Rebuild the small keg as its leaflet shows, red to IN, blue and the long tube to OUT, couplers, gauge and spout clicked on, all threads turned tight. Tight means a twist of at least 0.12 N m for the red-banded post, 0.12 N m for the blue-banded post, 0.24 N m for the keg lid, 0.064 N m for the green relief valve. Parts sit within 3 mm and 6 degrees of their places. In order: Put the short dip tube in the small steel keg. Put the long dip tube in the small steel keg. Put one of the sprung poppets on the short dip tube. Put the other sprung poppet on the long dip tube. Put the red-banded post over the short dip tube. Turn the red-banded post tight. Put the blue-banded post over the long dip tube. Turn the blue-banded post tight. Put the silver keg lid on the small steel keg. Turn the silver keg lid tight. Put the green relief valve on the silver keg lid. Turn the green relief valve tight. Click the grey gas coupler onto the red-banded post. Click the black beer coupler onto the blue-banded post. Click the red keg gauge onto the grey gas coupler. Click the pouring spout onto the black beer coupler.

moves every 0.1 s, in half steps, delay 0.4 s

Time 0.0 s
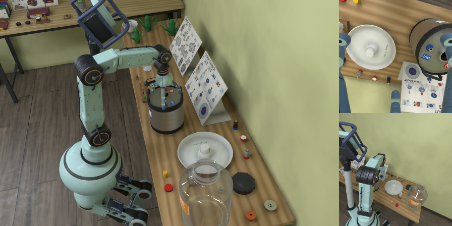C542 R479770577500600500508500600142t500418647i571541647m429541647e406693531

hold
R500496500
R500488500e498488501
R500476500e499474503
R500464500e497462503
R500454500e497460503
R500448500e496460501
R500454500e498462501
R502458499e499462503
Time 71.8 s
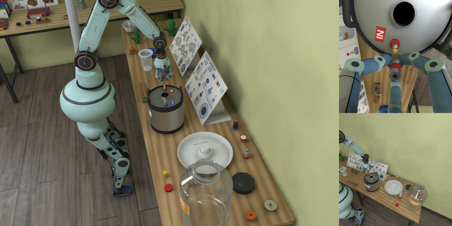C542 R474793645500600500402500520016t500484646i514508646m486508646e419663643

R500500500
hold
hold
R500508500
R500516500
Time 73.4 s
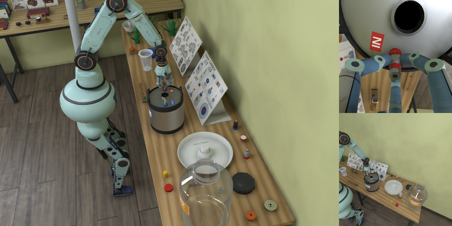C542 R474805645500600500402500519016t500484646i514508646m486508646e427668643

R502510499
R500506500
hold
hold
R500502500500546500500
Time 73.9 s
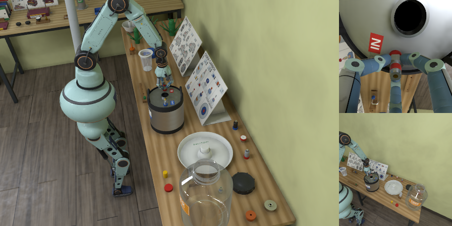C542 R474807645500600500402500519016t500484646i514508646m486508646e429669643

R500502500501592502500
R500502500501610502500
R500502500500614500500
R500502500500612500500
R500502500500612500500
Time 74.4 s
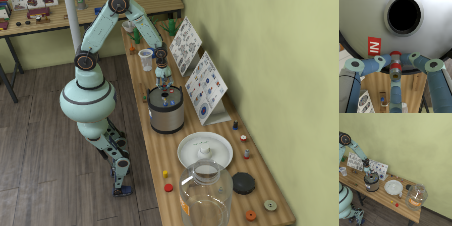C542 R474807645500600500419500558016t500484646i514508646m486509646e429669643

R500502500500614500500
R500502500500614500500
R500502500502610499500
R500502500502610499500
R500502500501612502500
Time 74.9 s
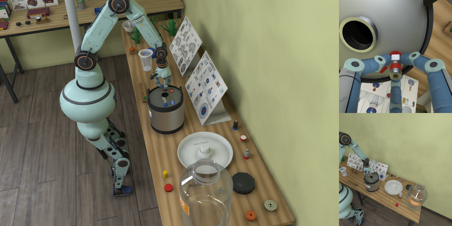C542 R474807645500600500511500599016t500484646i514508646m486509646e429669643

R500502500501614502500
R500502500500612500500
R500502500502612499500
R500502500502612499500
R502502499500612500500
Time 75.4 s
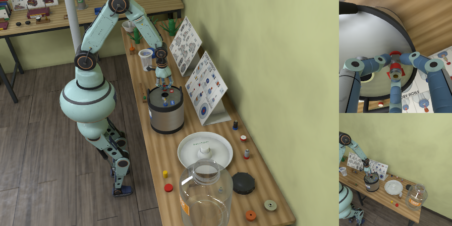C542 R474807645500600500586500550016t500484646i514508646m486509646e429669643

R502502499500610500500
R500502500500612500500i485493492m514490491
R500502500502612499500
R500502500502610499500
R500502500500612500500
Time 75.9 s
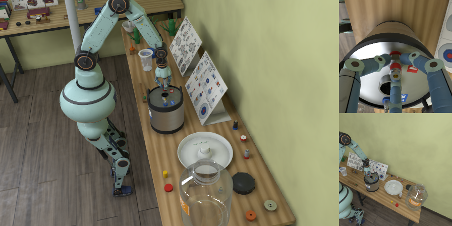C542 R474807645500600500587500450016t500484646i514508646m486509646e429669643

R502502499501612502500
R502502499502610499500
R500502500500610500500
R500502500500610500500
R500502500500612500500
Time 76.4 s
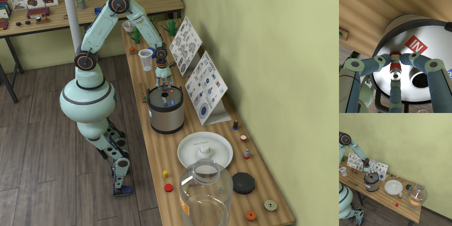C542 R474807645500600500500500400016t500484646i514508646m486508646e429669643

R500500500500610500500
R500500500500602500500
R500502500500566500500
hold
hold
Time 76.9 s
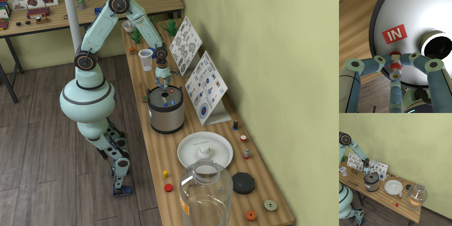C542 R474807645500600500409500458016t500484646i514508646m486508646e429669643

hold
Rt500506497i492496496m508495496
Rt500499500i499500500m501500500
Rt500498500i502501500m498501500
Rt500496500i503502500m496502500
Rt500496500i504502500
hold
Rt500498500m498501500
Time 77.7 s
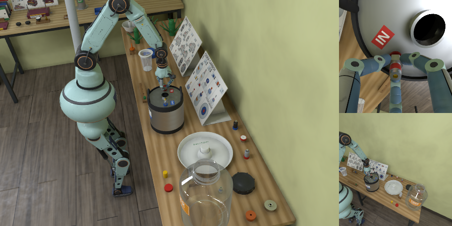C542 R474807645500600500403500476018t500483646i515509646m485509646e429669643

Rt500498500i502501500m498501500
R500498500500474500500
R500498500500428500500t500498501
R500498500500398500500m499501501
R499500498500386500500
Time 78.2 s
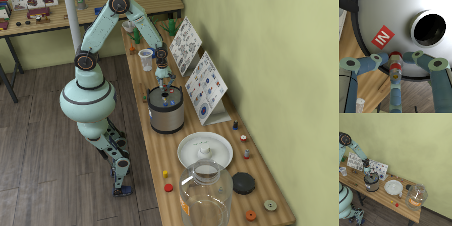C542 R474807645500600500403500476028t500478646i519511646m481511646e429670643

R500500500500382500500
R500500500500382500500
R500500500500384500500
R500500500500386500500
R500500500500386500500
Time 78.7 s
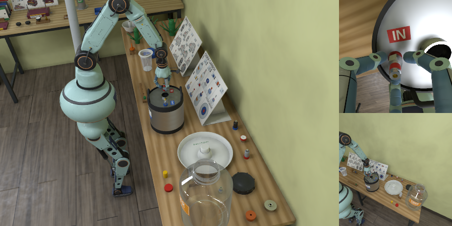C542 R474807645500600500469500405031t500476647i520511646m479512647e429669643

R500500500500384500500
R500500500500384500500
R500500500500384500500
R500500500500386500500
R500500500500384500500
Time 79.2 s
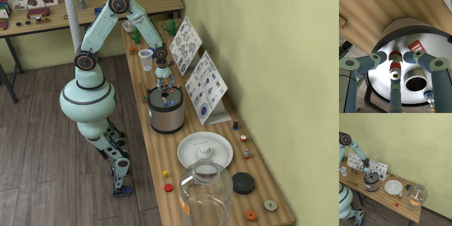C542 R474807645500600500561500421031t500476647i520511646m479512647e429669643

R500500500499386498500
R500500500499386498500
R500500500498386501500
R502500499498384501500
R500500500500384500500
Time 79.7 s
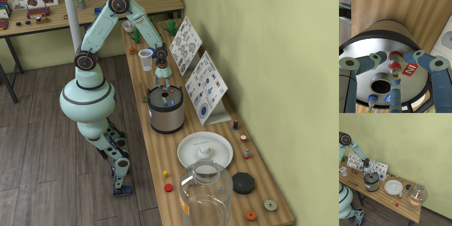C542 R474807645500600500596500529031t500476647i520511646m479512647e429669643

R500500500500386500500
R500500500500386500500
R500500500499384498500
R500500500499384498500
R500500500498384501500
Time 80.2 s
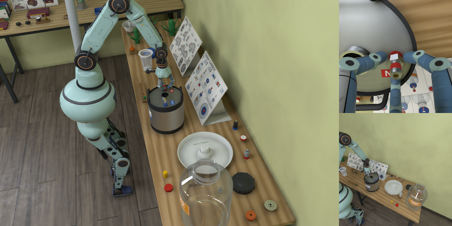C542 R474807645500600500530500595031t500476647i520511646m479512647e429669643

R500500500498410501500t500505500i497498501m505497500
R500500500500456500500
Rt500505500i496498501m505497500
Rt500505500i495497500m505497500
R500500500500500500500t500505500i494497500m505497500
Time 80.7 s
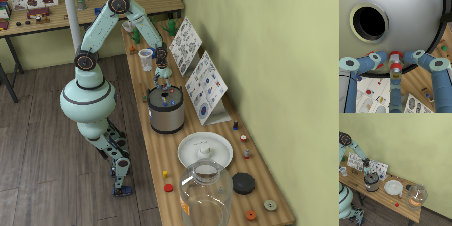C542 R474807645500600500432500573028t500478647i519511647m481511647e429669643

Rt500505500i494497499m501499499
Rt500503498i495497497m506496497
Rt500509495i488493492m513492492
Rt500511494i485491491m517490491
hold
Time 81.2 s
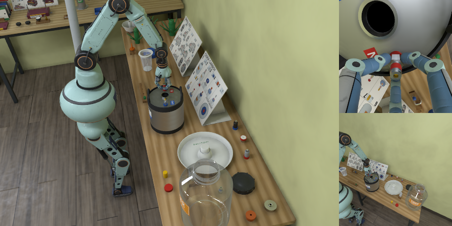C542 R474807645500600500431500572018t500483647i515509648m484509648e429669643

Rt500510495i486492492m515492492
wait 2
R500500500500548500500
R500500500500596500500
R500500500500614500500t500511495i484492491m515490491
R500500500500614500500t500512494i482492490m517489490
R500500500500614500500t500514493i480491489m518488489
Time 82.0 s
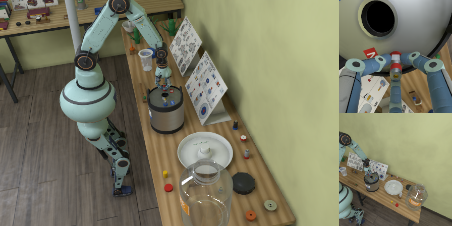C542 R474807645500600500451500587016t500484646i515508647m486509647e429669643

R500500500500616500500i480490488m519488488
R500500500500618500500
R500500500502614499500
R500500500502614499500
R500500500500616500500
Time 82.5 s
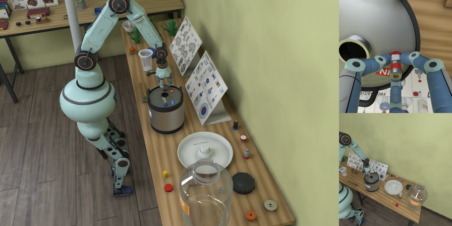C542 R474807645500600500545500589016t500484646i515508647m486508647e429669643

R502500499500616500500
R502500499502616499500
R502500499502616499500
R502500499502616499500
R502500499500616500500
